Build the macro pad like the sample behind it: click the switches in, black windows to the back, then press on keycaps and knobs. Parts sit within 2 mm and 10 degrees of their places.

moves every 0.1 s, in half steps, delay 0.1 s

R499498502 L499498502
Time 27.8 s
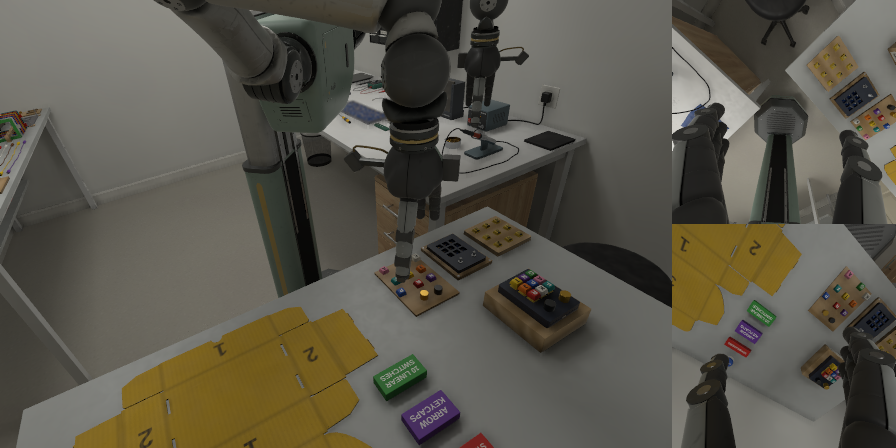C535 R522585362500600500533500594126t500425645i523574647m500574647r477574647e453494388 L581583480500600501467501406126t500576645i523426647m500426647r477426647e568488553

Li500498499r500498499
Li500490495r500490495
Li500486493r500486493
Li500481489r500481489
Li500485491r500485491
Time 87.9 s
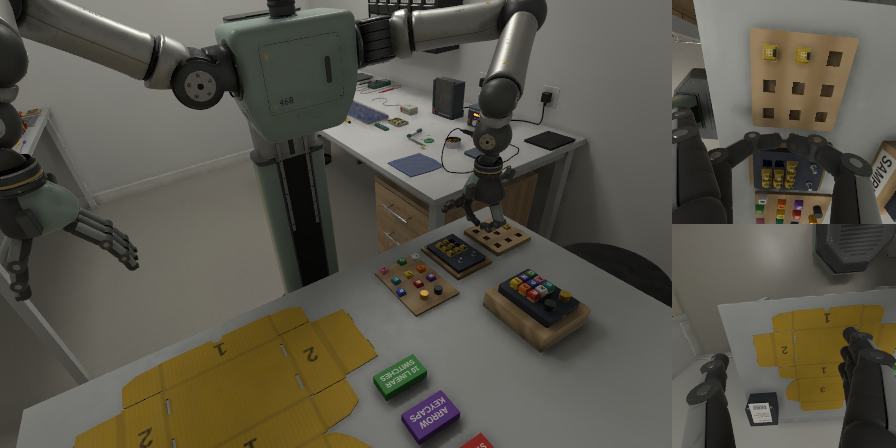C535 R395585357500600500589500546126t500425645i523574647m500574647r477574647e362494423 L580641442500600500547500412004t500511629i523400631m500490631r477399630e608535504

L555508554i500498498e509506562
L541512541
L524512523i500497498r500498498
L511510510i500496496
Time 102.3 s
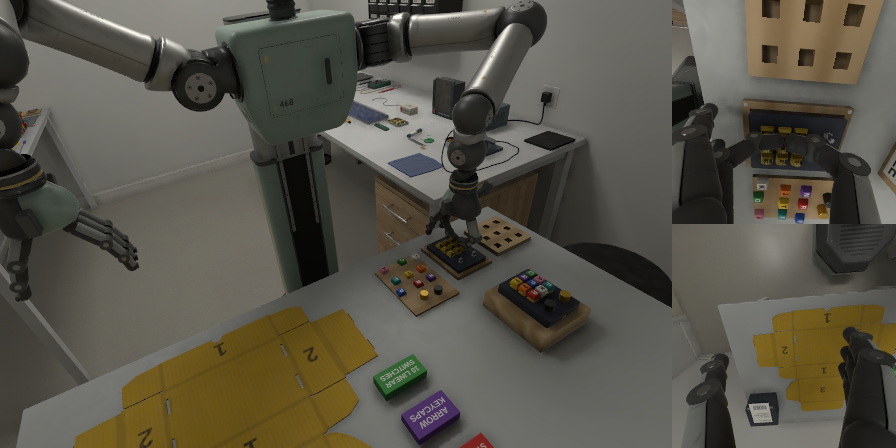C535 R395585357500600500589500546126t500425645i523574647m500574647r477574647e362495423 L561645430500600500547500412000t500510629i523419644m500492630r477422645e600538482

L500472502t500501500i500494497r500493496
L498464507t500501500i500488493r500486492
L489466521i500488493r500485491
L484472529i500491493r500485490
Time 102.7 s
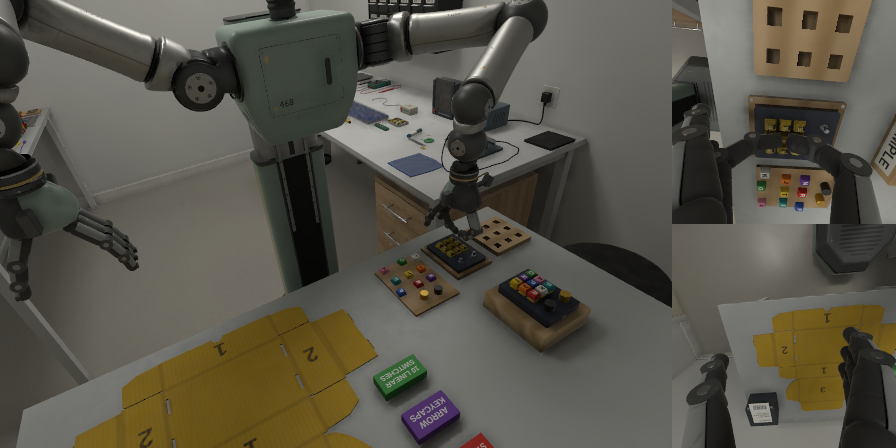C535 R395585357500600500589500546126t500425645i523574647m500574647r477574647e362495423 L560639431500600500547500412003t500511629i523411640m500490630r477412640e601535483

L491486521i500494495r500489492
L498496509i500495496r500492494
hold
hold
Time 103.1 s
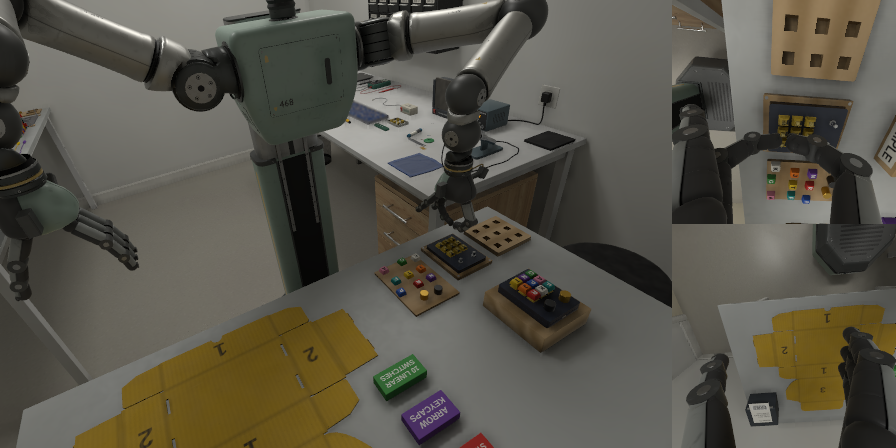C535 R395585357500600500589500546126t500425645i523574647m500574647r477574647e362495423 L558636434500600500547500412004t500511629i523406637m500490630r477399631e602534485

Lt500499501i500496496m500500501r500500499
Lt500488503i500509506m500500508r500513510
Lt500474508i500538519m500497518r500542523
Lt500460504i500570520m500502521r500574523
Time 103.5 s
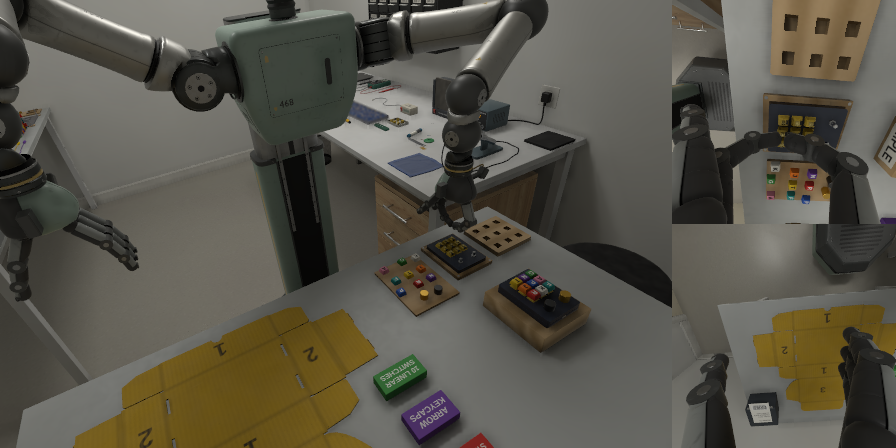C535 R395585357500600500589500546126t500425645i523574647m500574647r477574647e362495423 L558636434500600500547500412000t500506632i523412641m500489636r477408638e602534485

Lt500458495i500563512m500503515r500570514
Lr500545504
Lt500476487i500517499m500514500r500521499
Lt500487491i500509498m500510500r500513498
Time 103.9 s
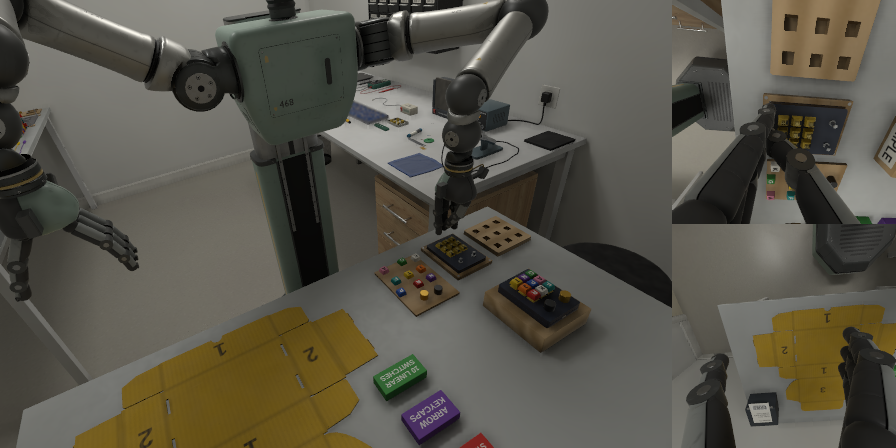C535 R395585357500600500589500546126t500425645i523574647m500574647r477574647e362495423 L558636434500600500547500412000t500478642i523486657m500468658r477481657e602534485

Lt500494494i500508495m500522494r500512494
Lt500504498i500507482m500526481r500511481
Lt500516500i500501463m500525462r500503464
Lt500519501i500492461m500515459r500494462
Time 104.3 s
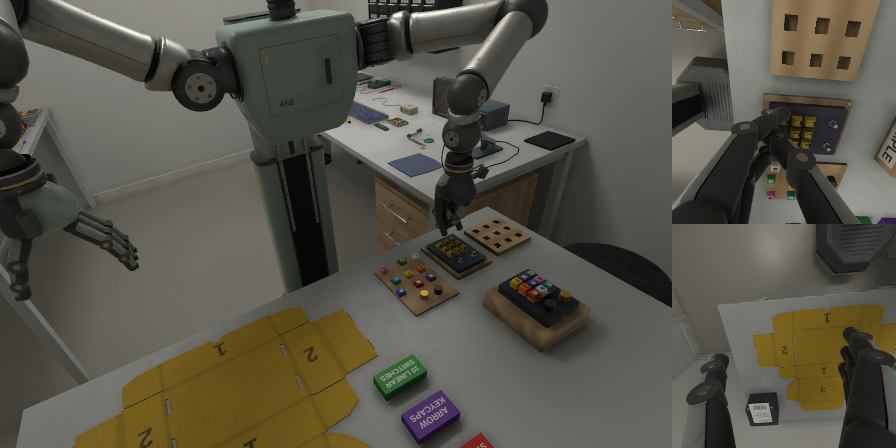C535 R395585357500600500589500546126t500425645i523574647m500574647r477574647e362495423 L558636434500600500547500412000t500481642i523500645m500473652r477498644e602534485

Lt500517502i500489472m500515464r500492475
Lt500512503m500511473r500493490
Lt500508502i500496495m500501490r500495497
Lm500499496r500497497
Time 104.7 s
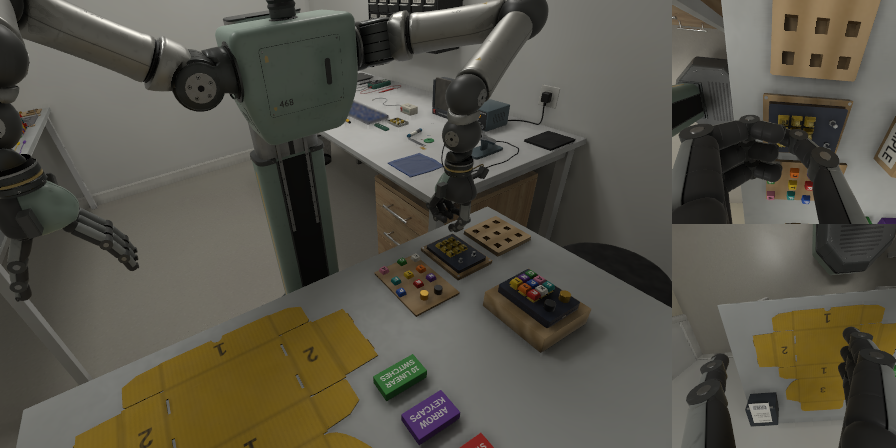C535 R395585357500600500589500546126t500425645i523574647m500574647r477574647e362495423 L558636434500600500547500412000t500497642i523490609m500487612r477491612e602534485

L500502502t500504502m500501498r500499497
L501510498t500501502
L503518495t500500501r500500499
L503524497
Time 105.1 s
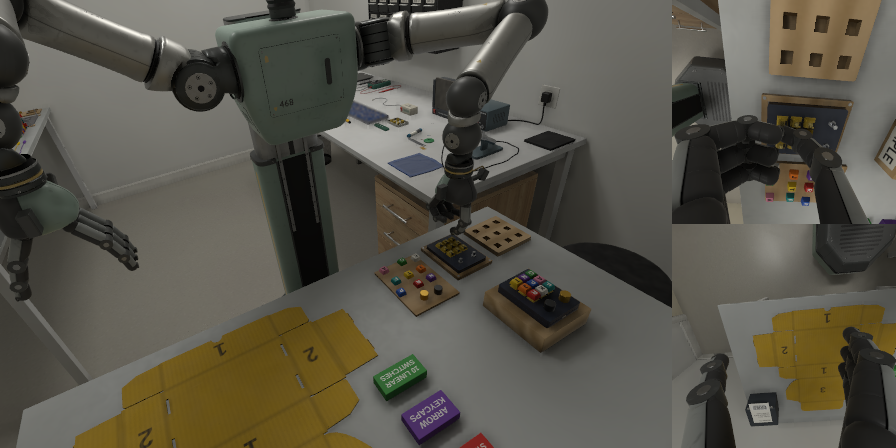C535 R395585357500600500589500546126t500425645i523574647m500574647r477574647e362495423 L559638434500600500547500412000t500502644i523489608m500487609r477489609e601534485

L500530502t500499500m500501499
L500542502e495522487
L500550506t500498501m500501499e494520485
L497544511t500501503e498522490
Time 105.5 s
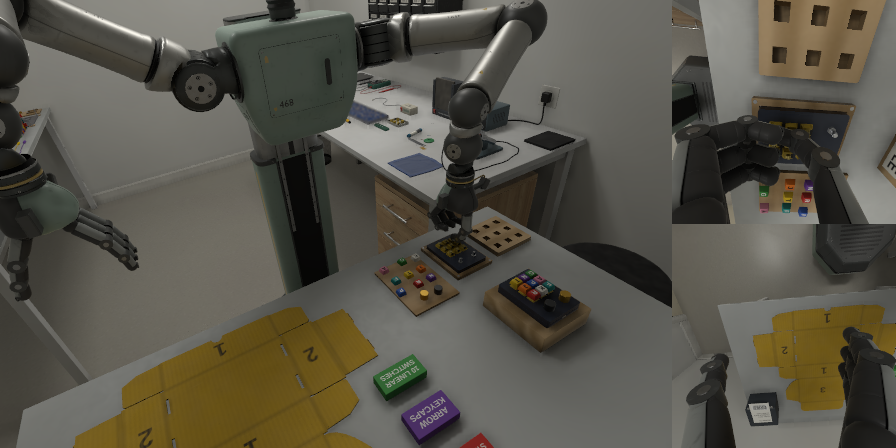C535 R394585357500600499589500546126t500425645i523574647m500574647r477574647e362495423 L560643432501600498547498412000t500496640i523489608m500488608r477489608e601537483

L494530516m500501500
L492496518t500505506
L495472514t500506507
L507472494t500504505
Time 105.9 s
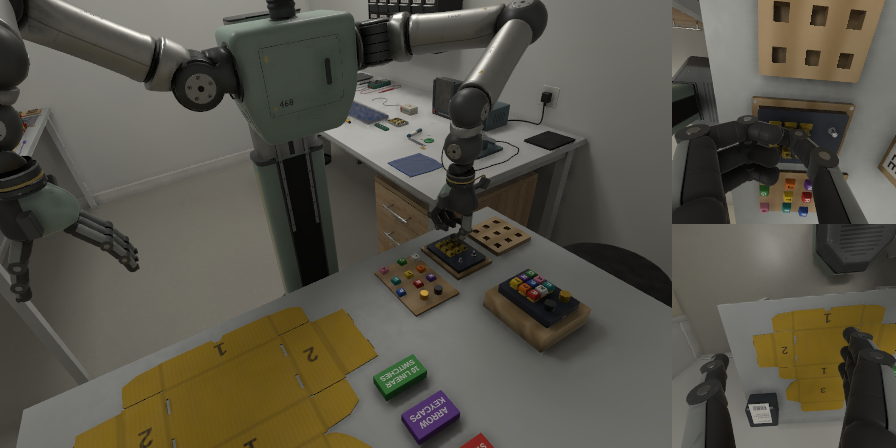C535 R395585357500600500589500546126t500425645i523574647m500574647r477574647e363495423 L559641432500600500547500412000t500498643i523489608m500489608r477489608e601537483

L513486478t500503503
L510508483t500501500
L505528495
L502544500
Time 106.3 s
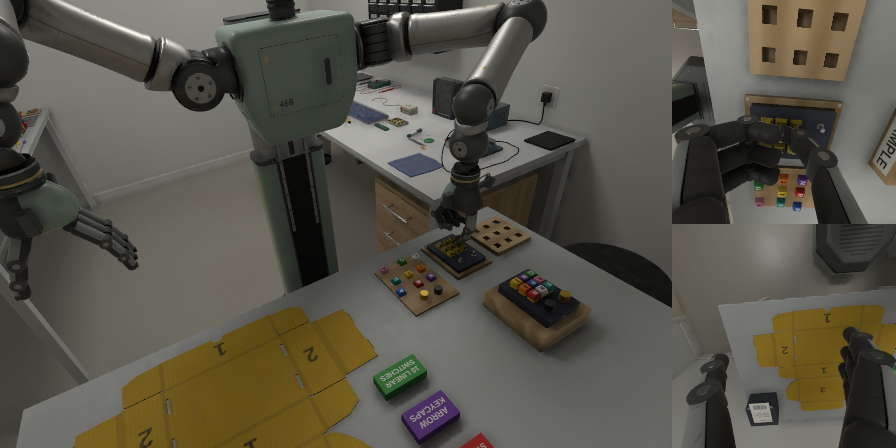C535 R394585357500600499589500546126t500425645i523574647m500574647r477574647e362495423 L561640429500600500547500412000t500499645i523489608m500489608r477489608e600536482

L500554506
L495550514t500504503
L493532520t500508507
L491496523t500510510e501494504
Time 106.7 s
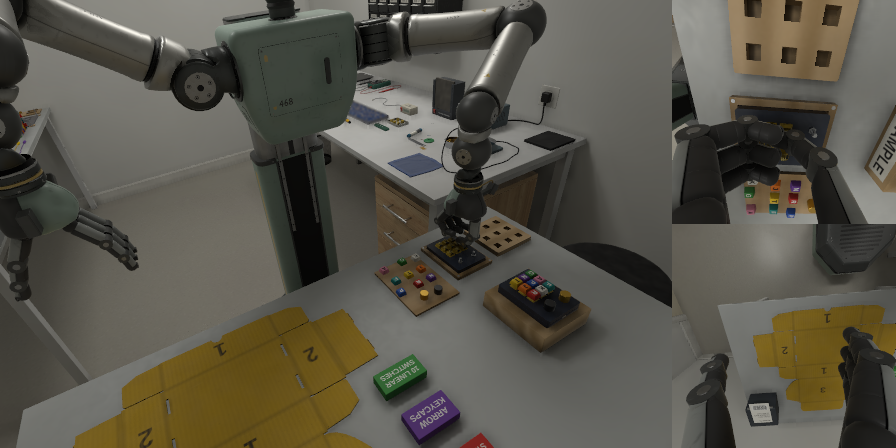C535 R394585357500600500589500546126t500425645i523574647m500574647r477574647e362495423 L562643426500600499547499412000t500491635i523489608m500489608r477489608e600538481

L494470516t500510511e499478504
L507474494t500508508
L515488478t500505504
L510510483t500500501
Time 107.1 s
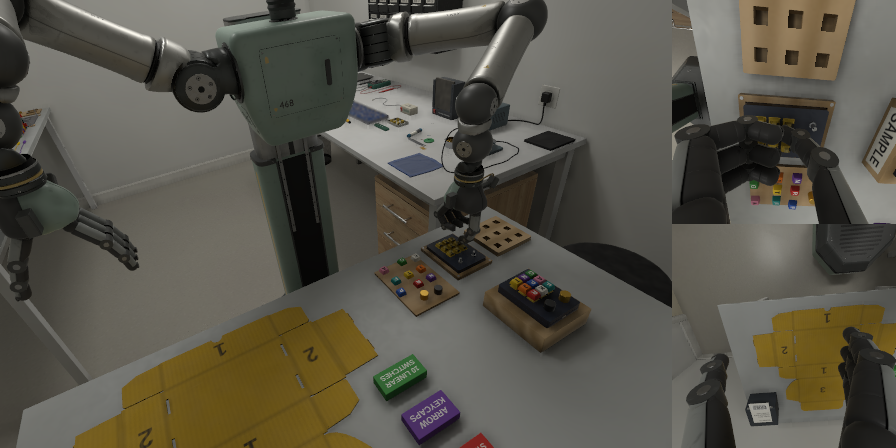C535 R395585357500600499589500546126t500425645i523574647m500574647r477574647e362495423 L563639427500600500547500412000t500502646i523489608m500489608r477489608e600535482

L503528495t500498499
L502542501
L500552508t500499499
L497548513
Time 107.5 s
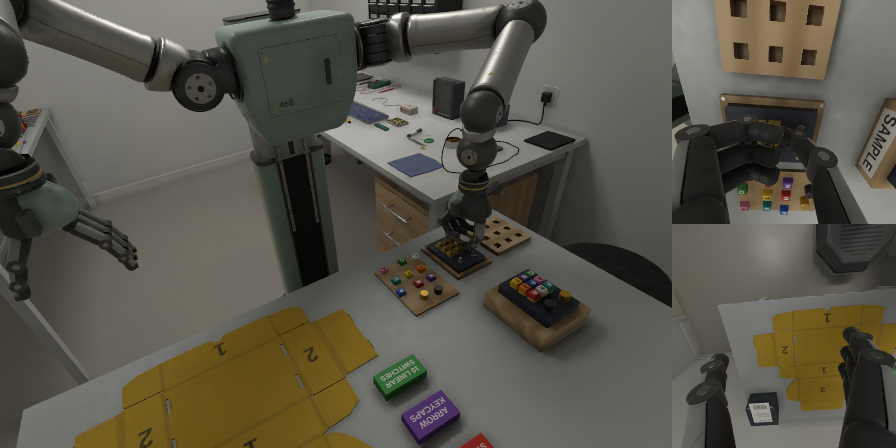C535 R394585357500600499589500546126t500425645i523574647m500574647r477574647e362495423 L564642423501600498547498412000t500496641i523489608m500489608r477489608e599537480

L495532520
L493498522t500506506
L488472517t500506506
L478472503t500504504
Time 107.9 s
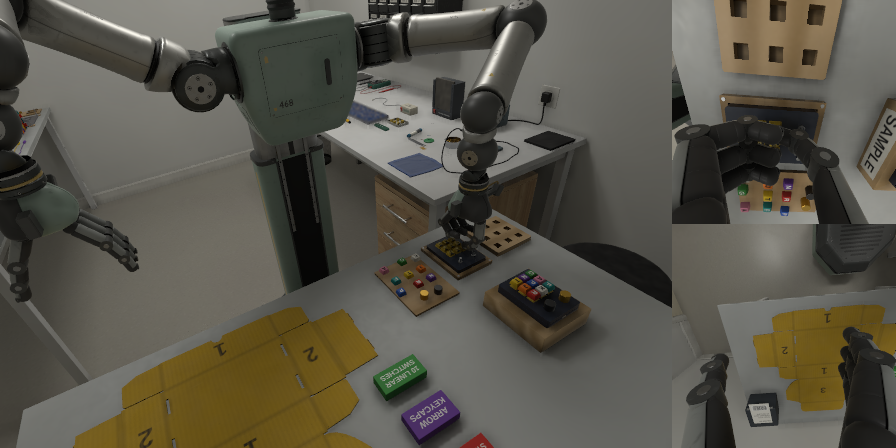C535 R395585357500600500589500546126t500425645i523574647m500574647r477574647e363495423 L564641424500600500547500412000t500499643i523489608m500489608r477489608e599537480

L471486491t500503503e483490473
L479508491t500500501
L493526496t500499500
L500544502
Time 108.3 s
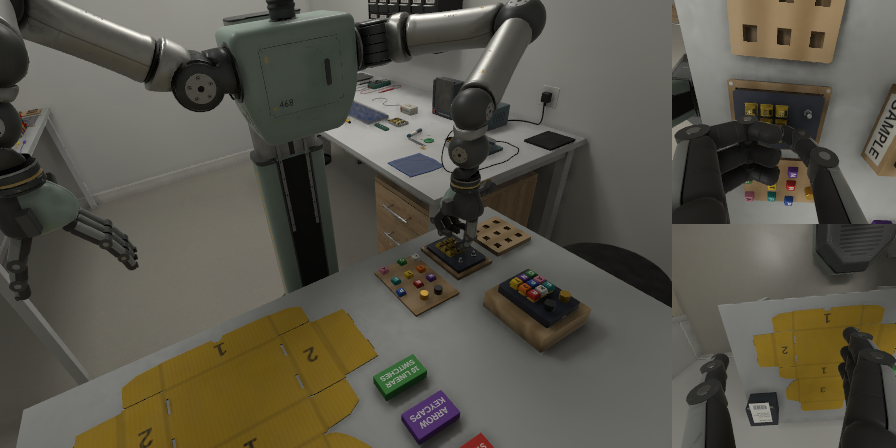C535 R394585357500600500589500546126t500425645i523574647m500574647r477574647e362495424 L559641423500600500547500412000t500501646i523489608m500489608r477489608e597535477

L501552506
L497548513
L494532518t500505505
L493496520t500508508
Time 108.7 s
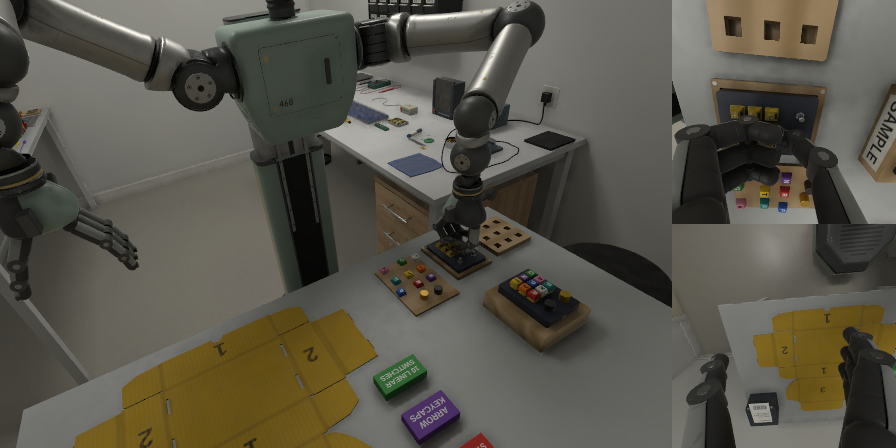C535 R394585357500600500589500546126t500425645i523574647m500574647r477574647e363495423 L560643420501600499547499412000t500494639i523489608m500489608r477489608e597537475

L490472525t500506507
L487474532t500506505
L483488533t500503503
L489508523t500500501
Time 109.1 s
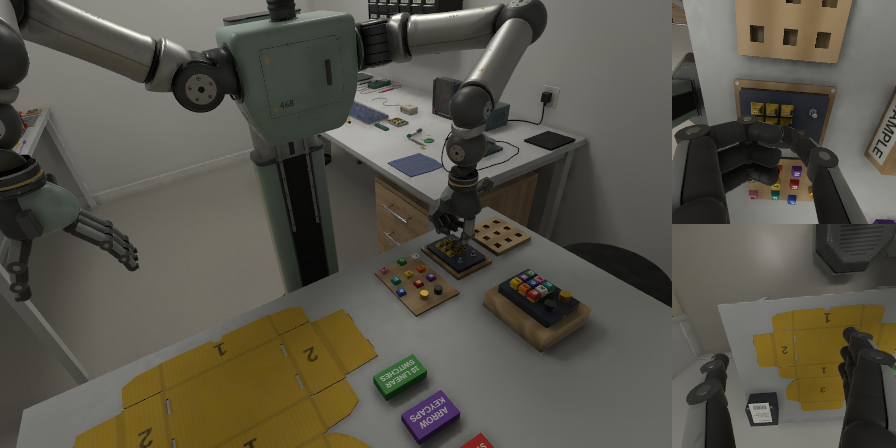C535 R395585357500600500589500546126t500425645i523574647m500574647r477574647e362495423 L558639425500600500547500412000t500502646i523489608m500489608r477489608e598536478

L498526509t500498499e499510494
L502544501t500497498e495516487
L501554504e492528483
L497550511t500502501
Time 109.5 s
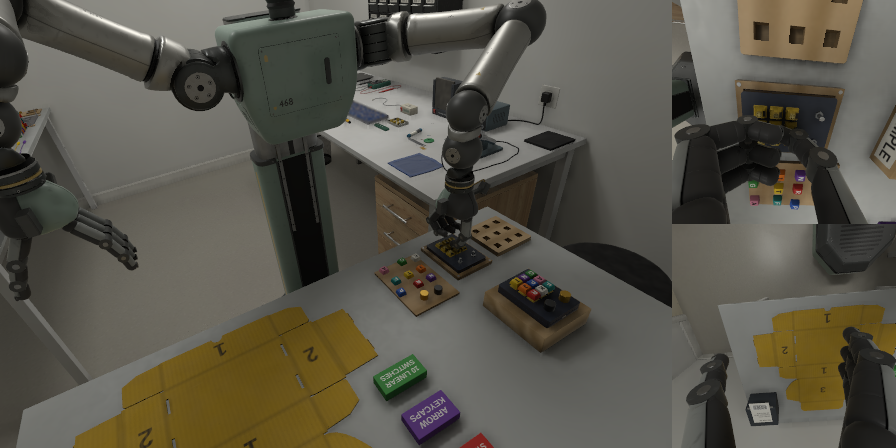C535 R394585357500600499589500546126t500425645i523574647m500574647r477574647e362495423 L558643425501600498547498412000t500494640i523489608m500489608r477489608e598537477

L492532518
L493498520
L491472523t500509508
L487472530t500507506
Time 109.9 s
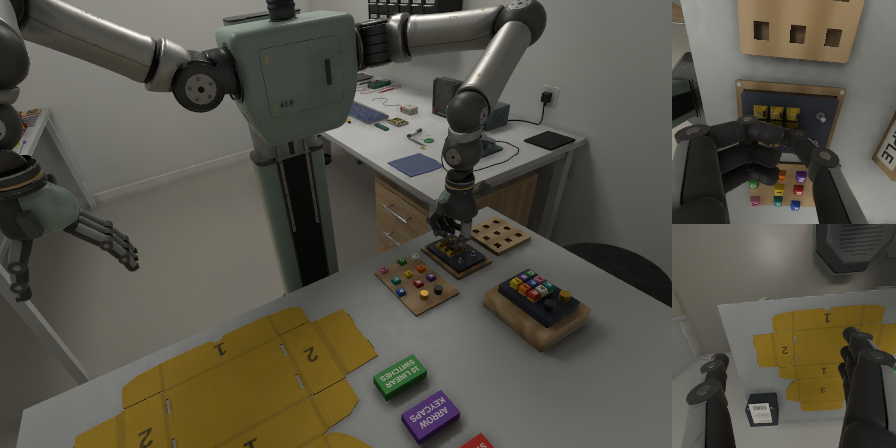C535 R395585357500600500589500546126t500425645i523574647m500574647r477574647e363495423 L557641427500600500547500412000t500501645i523489608m500489608r477489608e598536478

L483486533
L489510521t500499500
L498528509t500497498
L502544501
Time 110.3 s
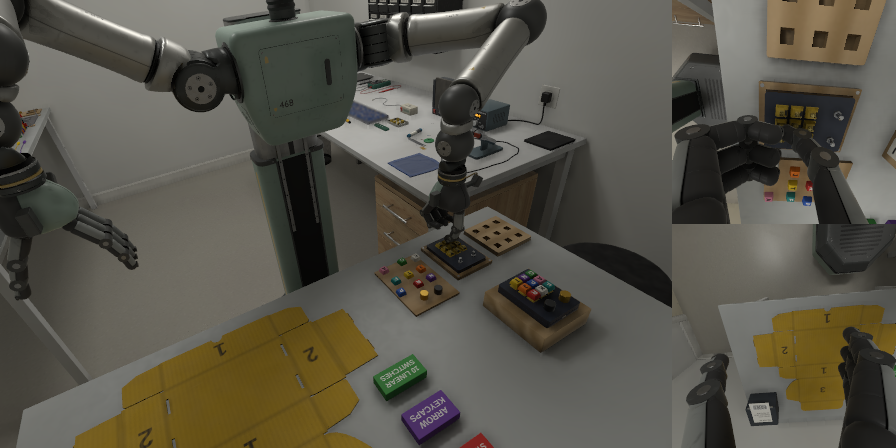C535 R394585357500600499589500546126t500425645i523574647m500574647r477574647e362495424 L555640431500600499547499412000t500503647i523489608m500489608r477489608e599536480

L499552504t500498499
L495548514t500501502
L494532518t500503504
L495498520t500505506
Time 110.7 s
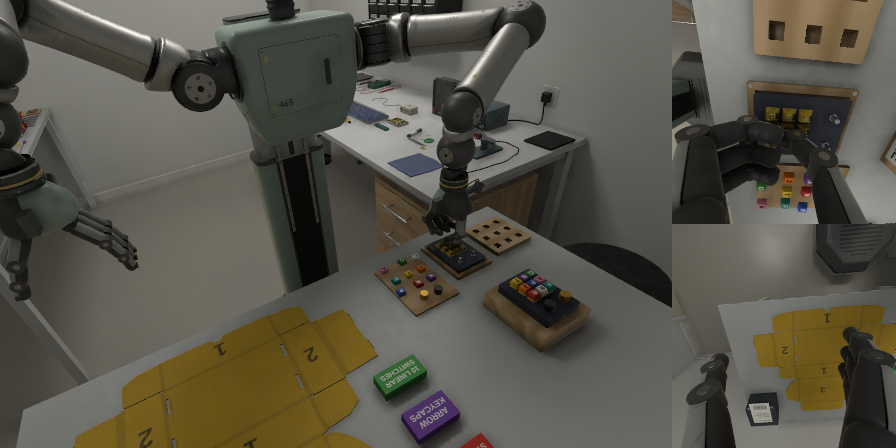C535 R394585357500600499589500546126t500425645i523574647m500574647r477574647e363495423 L556643429501600498547498412000t500494639i523489608m500489608r477489608e599538479

L494472518t500506506e501480506
L497474513t500503504e499480502
Lt500503503
L500496502t500501501
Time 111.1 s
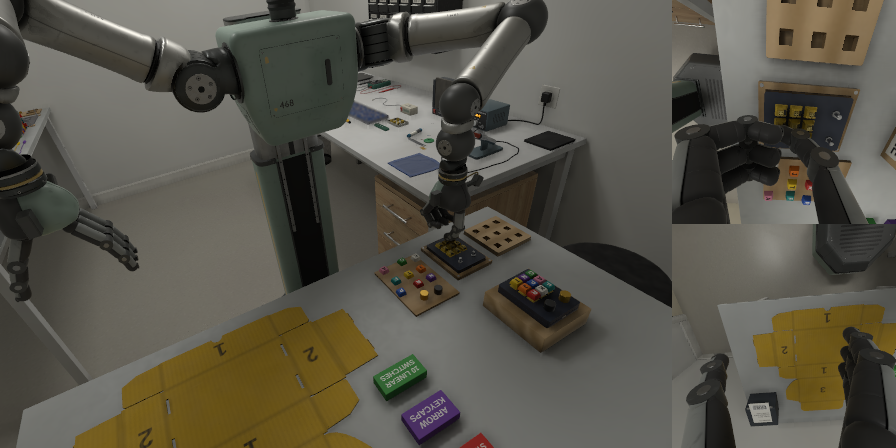C535 R395585357500600500589500546126t500425645i523574647m500574647r477574647e362495423 L555639431500600500547500412000t500500645i523489608m500489608r477489608e599535480

hold
Lt500499499
Lt500499499
hold
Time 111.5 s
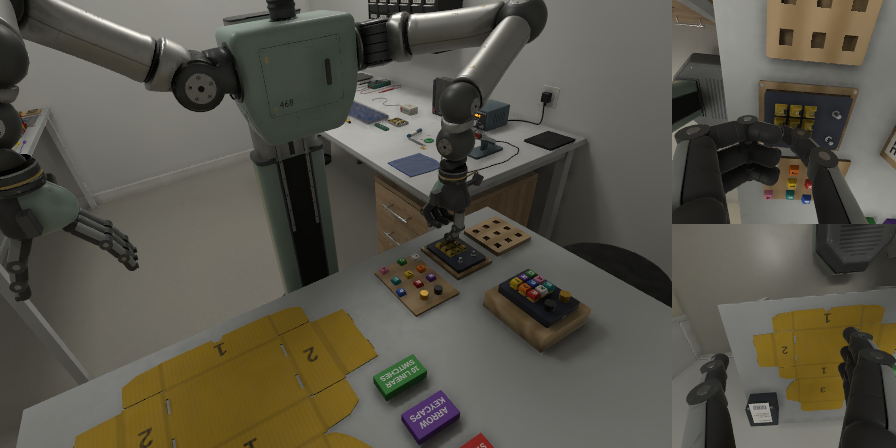C535 R395585357500600500589500546126t500425645i523574647m500574647r477574647e362495423 L555639431500600500547500412000t500500645i523489608m500489608r477489608e599535480

hold
L486498493
L471500484
L477510489
L493524498
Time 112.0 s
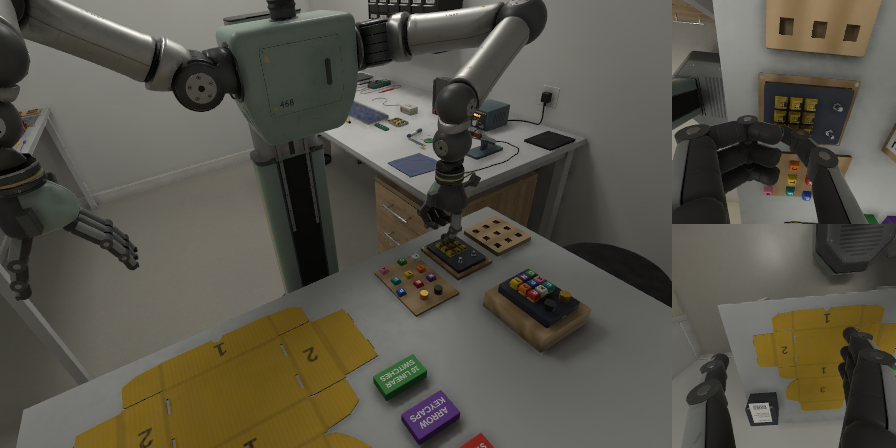C535 R395585357500600499589500546126t500425645i523574647m500574647r477574647e362495423 L551639429500600500547500412000t500500645i523489608m500489608r477489608e597535476

L500540502
L501550506
L499548511
L496536517t500505505
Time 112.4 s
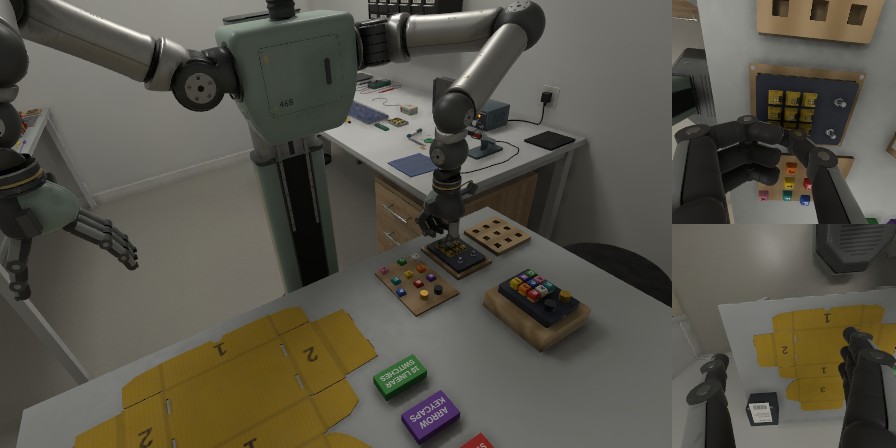C535 R394585357500600499589500546126t500425645i523574647m500574647r477574647e362495423 L551643427501600498547498412000t500494639i523489608m500489608r477489608e597538475

L495504520t500509508
L496474516t500510509
L507472496t500508507
L515482478t500504503e494484493
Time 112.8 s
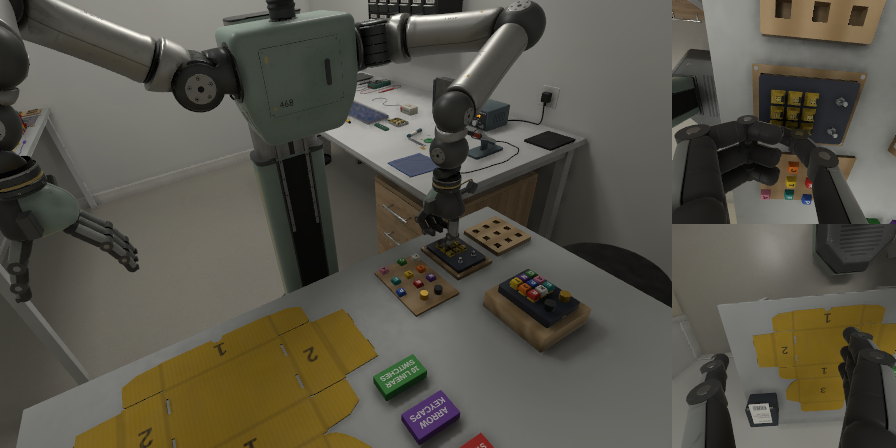C535 R395585357500600500589500546126t500425645i523574647m500574647r477574647e363495423 L551641428500600500547500412000t500499644i523489608m500489608r477489608e597537476

L512504483t500499499
L506524492t500497498
L502542500
L501550504
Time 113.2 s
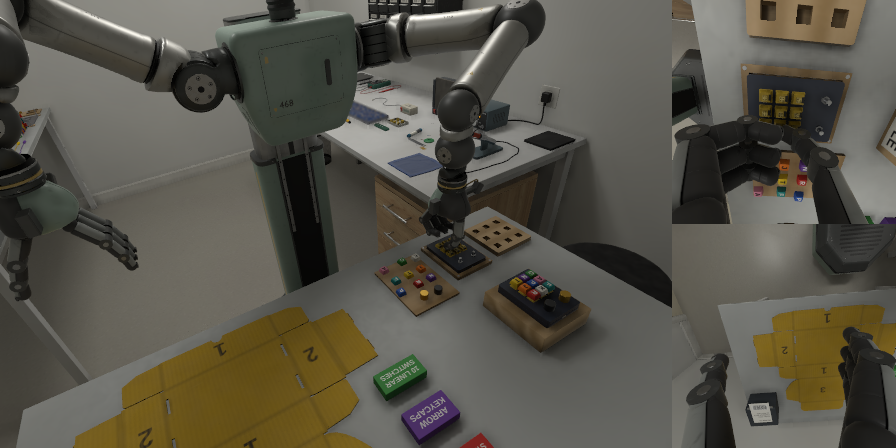C535 R394585357500600500589500546126t500425645i523574647m500574647r477574647e362495423 L553641424500600499547499412000t500499644i523489608m500489608r477489608e596537474

L497548513
L496536517t500506505
L494504518
L496474516t500508507
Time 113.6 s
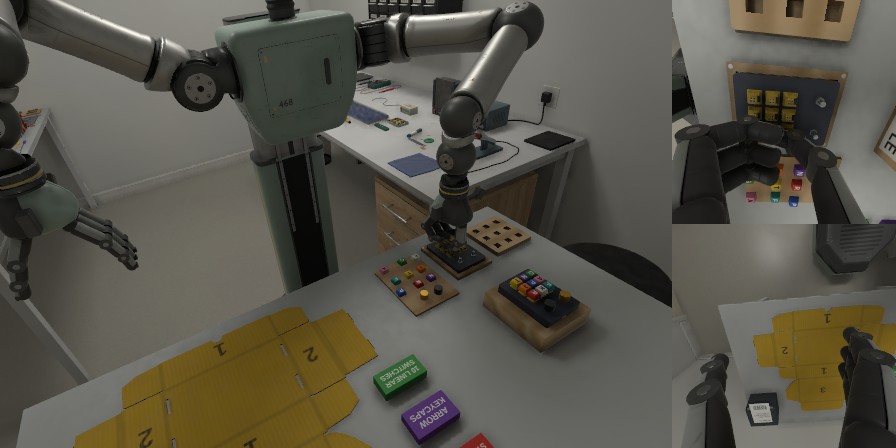C535 R394585357500600499589500546126t500425645i523574647m500574647r477574647e363495423 L554643422501600498547498412000t500493638i523489608m500489608r477489608e596538474

L505470497t500507506
L513482478t500505504
L510506483t500501501
L504524493t500499499
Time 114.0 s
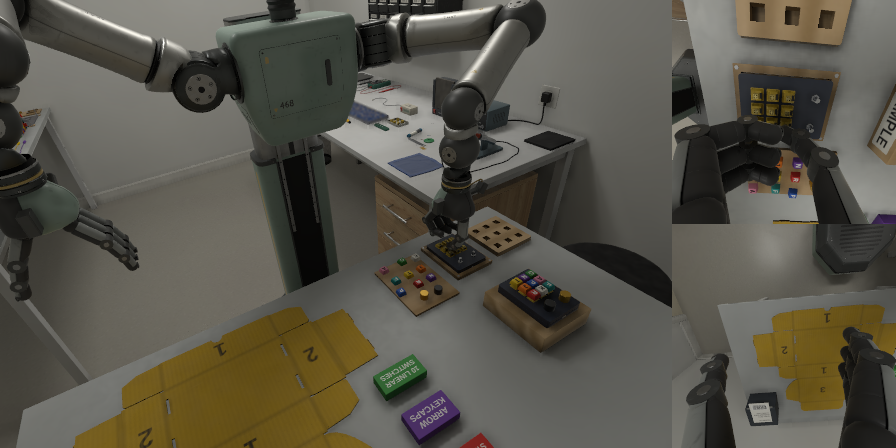C535 R395585357500600499589500546126t500425645i523574647m500574647r477574647e362495424 L555639421500600500547500412000t500501646i523489608m500489608r477489608e595536474

L502540500e495518489
L501550504t500499500
L499548511
L494536518t500504505
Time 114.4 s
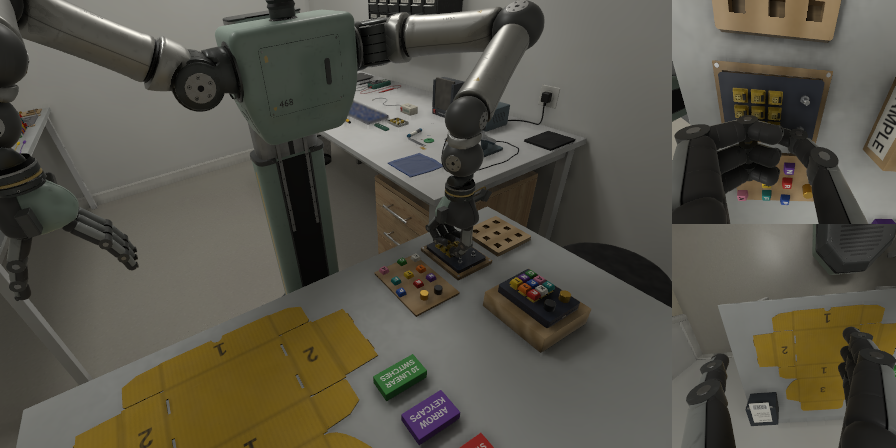C535 R394585357500600499589500546126t500425645i523574647m500574647r477574647e362495423 L556643418501600498547498412000t500494639i523489608m500489608r477489608e594537472

L493504520
L489472523t500509509
L479462538t500506506
L465464556t500504503
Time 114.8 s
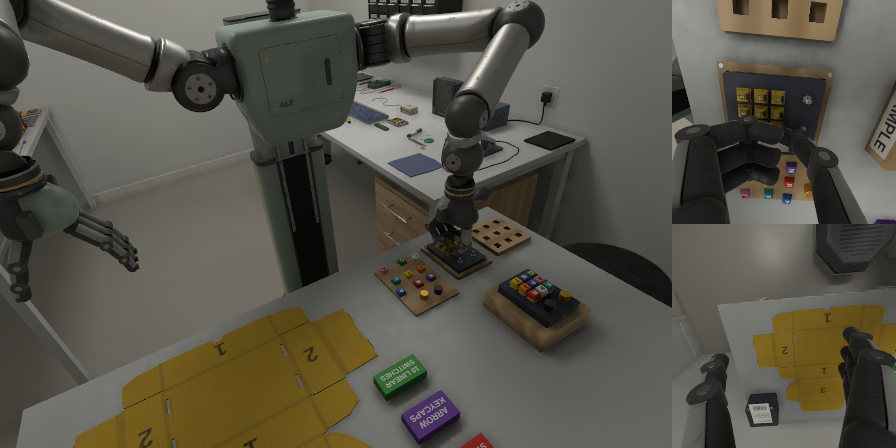C535 R395585357500600500589500546126t500425645i523574647m500574647r477574647e362495423 L555641420500600500547500412000t500499644i523489608m500489608r477489608e595536473

L458478564t500500499e508486515
L461490559t500498498
L476498537
hold
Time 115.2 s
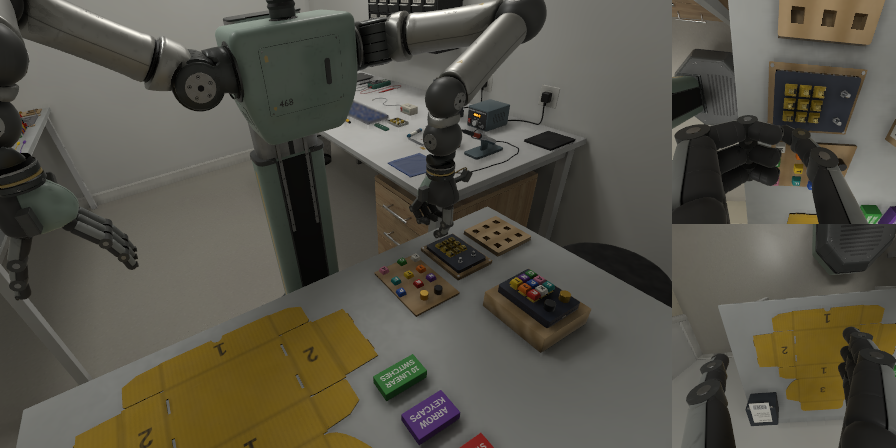C535 R394585357500600499589500546126t500425645i523574647m500574647r477574647e362495423 L547636432500600499547499412000t500501646i523489608m500489608r477489608e597533477

hold
hold
hold
hold
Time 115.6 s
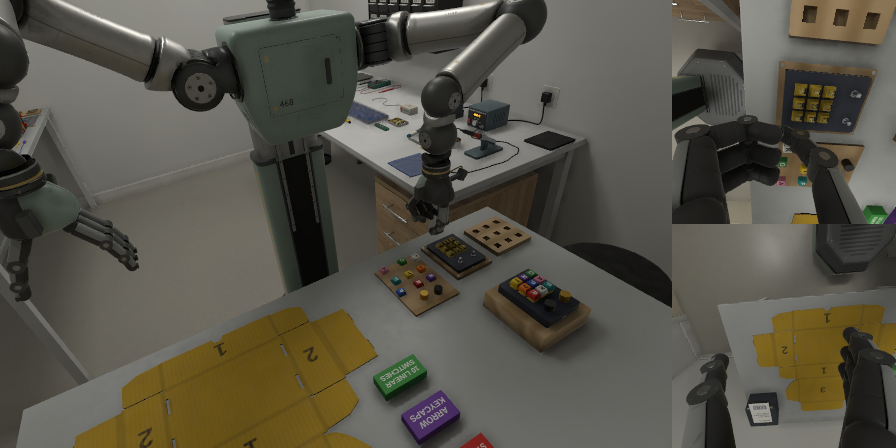C535 R395585357500600500589500546126t500425645i523574647m500574647r477574647e362495423 L546636433500600500547500412000t500500645i523489608m500489608r477489608e597533477

L499498504
hold
hold
hold
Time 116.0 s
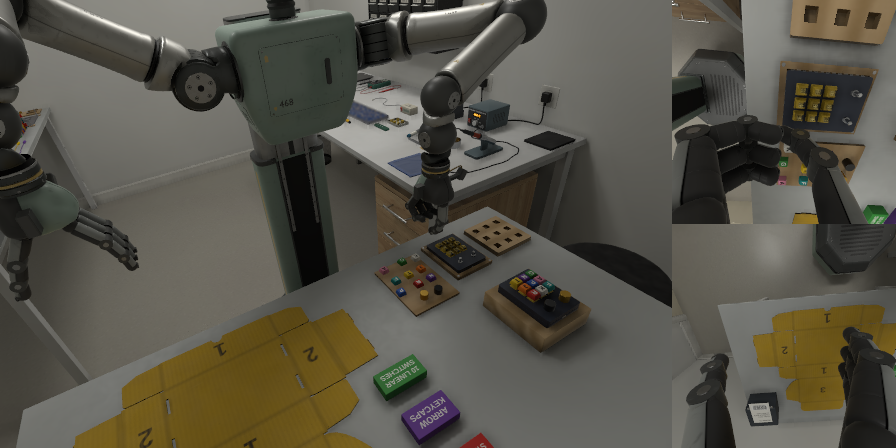C535 R395585357500600500589500546126t500425645i523574647m500574647r477574647e362495423 L546636434500600500547500412000t500500645i523489608m500489608r477489608e597533477

Lt500504502i500498505m500499504r500498505
Lt500522507i500483524m500490521r500483524
Lt500549507i500450536m500467537r500450536
Lt500564500i500420518m500451532r500420518
Lt500557493i500434501m500449515
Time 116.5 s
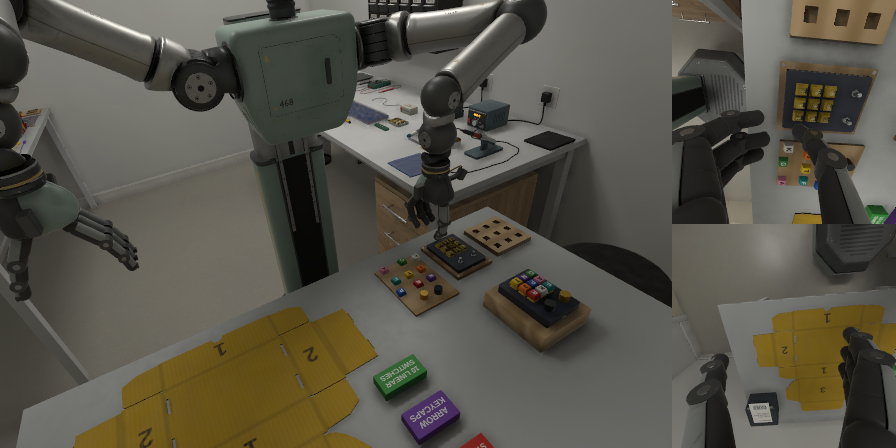C535 R395585357500600500589500546126t500425645i523574647m500574647r477574647e362495423 L546636434500600500547500412063t500539653i523441645m500459645r477441646e597533477

Li500462488m500467502r500462488
Lt500518494i500486491r500485491
Li500491492r500490492
hold
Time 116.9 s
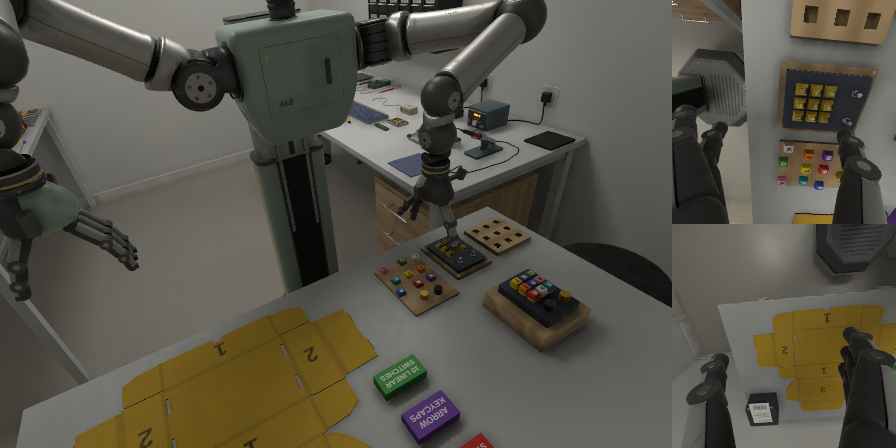C535 R395585357500600500589500546126t500425645i523574647m500574647r477574647e362495423 L546636434500600500547500412126t500574646i523403634m500426647r477402633e597533477

L497498497500508500500t500498499m500504500
L494498485500522500500t500494500m500507500
L490496467500538500500t500491500m500510500
L486496446500552500500t500490499i500499500m500510499
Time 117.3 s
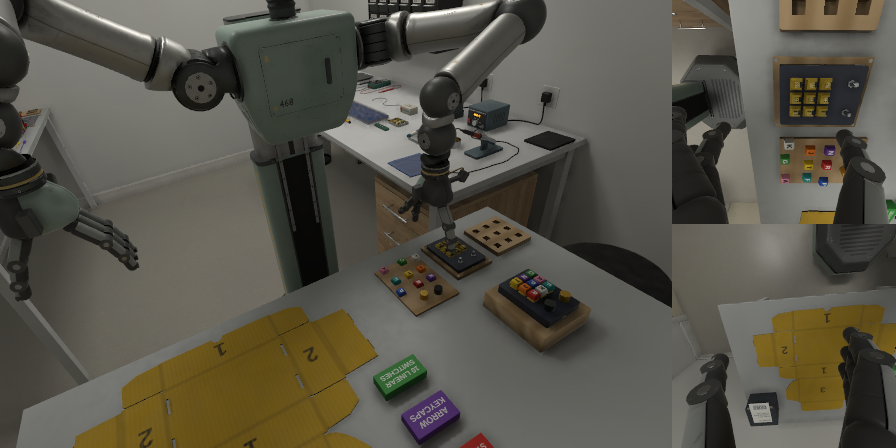C535 R395585357500600499589500546126t500425645i523574647m500574647r477574647e362495423 L545635431500600500537500407121t500570645i523398629m500432647r477401632e596533475

L480496429500564500500t500491499m500510499
L475498418500570500500t500492499m500510499e447486437
L474498412498574500500t500494500m500510500e438484435
L473498410498576500500t500494500m500511500
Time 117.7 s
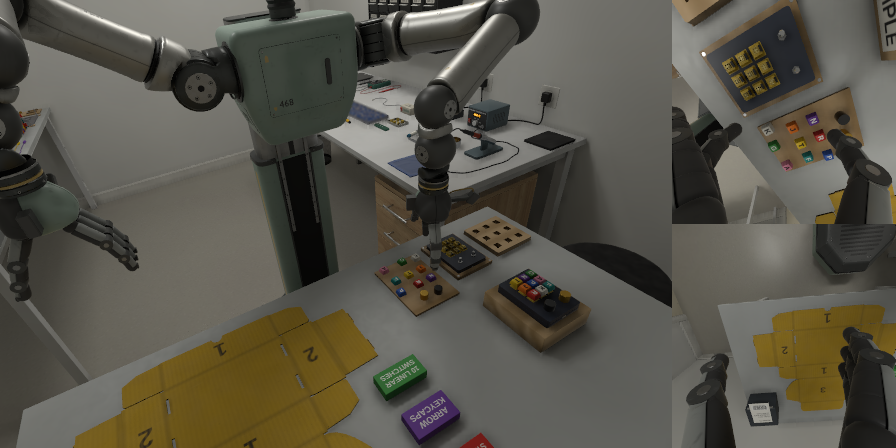C535 R395585357500600500589500546126t500425645i523574647m500574647r477574647e362495423 L539635412500600501482501402095t500559645i523397629m500446646r477401632e584530461

L477498415498576499500t500493500m500511498
L479500425498568499500t500492500m500511494
L484502442498558500500t500491500m500511490
L488502460498546500500t500491499m500510487
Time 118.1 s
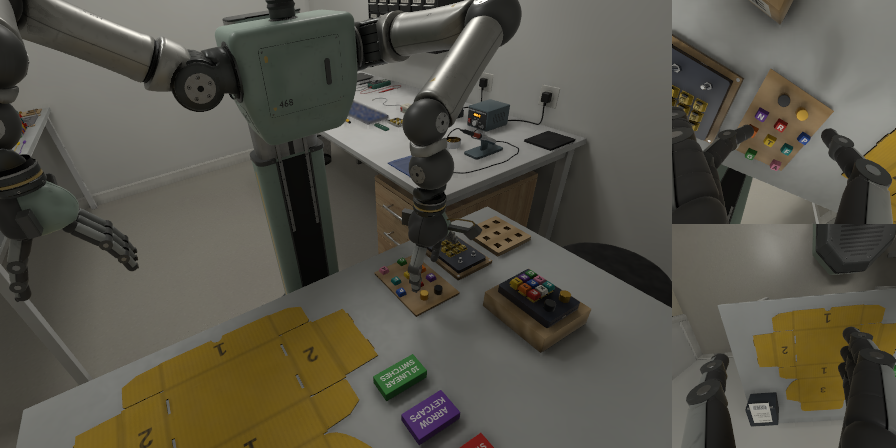C535 R394585357500600500589500546126t500425645i523574647m500574647r477574647e362495423 L535635397500600501440501420075t500552645i523397629m500460642r477401632e573529452

L494502477498528500500t500491495m500510490
L498500492498512500500t500491492m500510494
Lt500491489m500510498
Lt500491488m500510500
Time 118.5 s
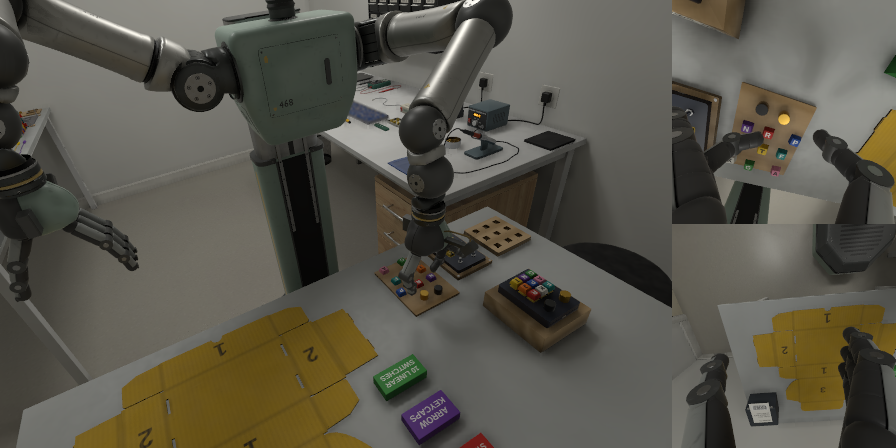C535 R395585357500600500589500546126t500425645i523574647m500574647r477574647e362495423 L534636392500600500426500432051t500541640i523397629m500473631r477401632e568529449

Lt500491491m500507500
Lt500492495m500505500
Lt500493499m500505500
Lt500494500m500503500
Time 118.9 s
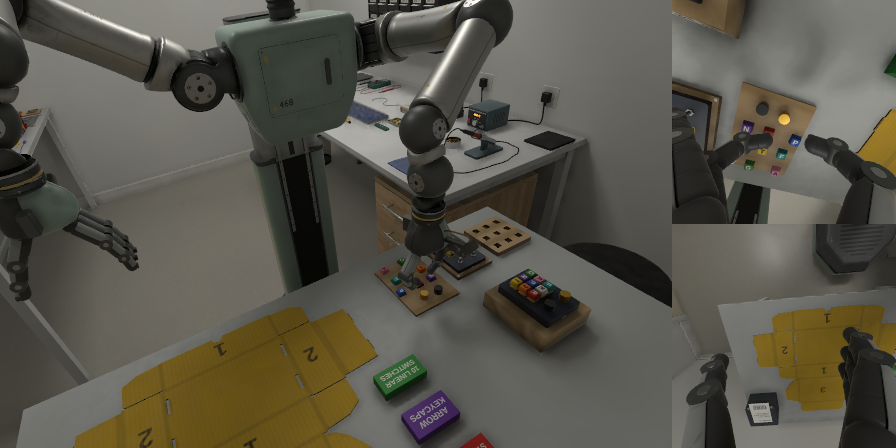C535 R395585357500600500589500546126t500425645i523574647m500574647r477574647e362495423 L534636392500600500427500432031t500530628i523397629m500481631r477401632e568529449

Lt500493501
Lt500494500
Lt500495500
Lt500495500
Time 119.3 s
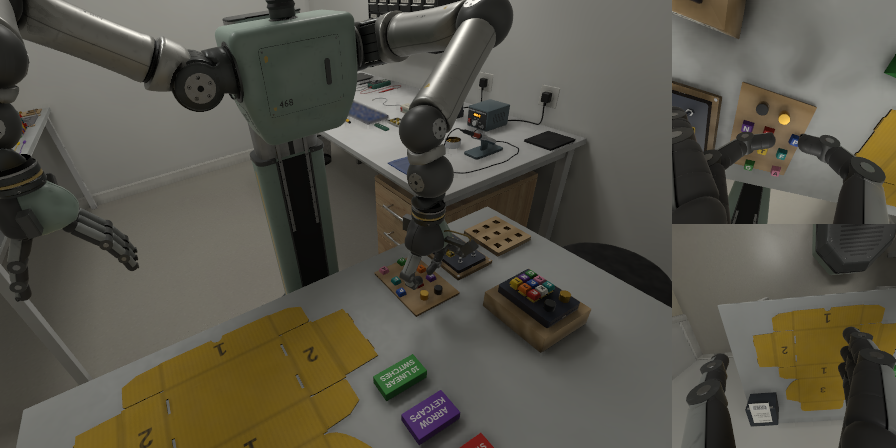C535 R395585357500600500589500546126t500425645i523574647m500574647r477574647e362495423 L534636392500600500427500432022t500523629i523397629m500484631r477401632e568529449

Lt500495500
Lt500499499i500501501m500503499r500497497
L500504502t500498498i500503503m500507497r500499499
L500526502t500500499i500501500m500501500r500497497
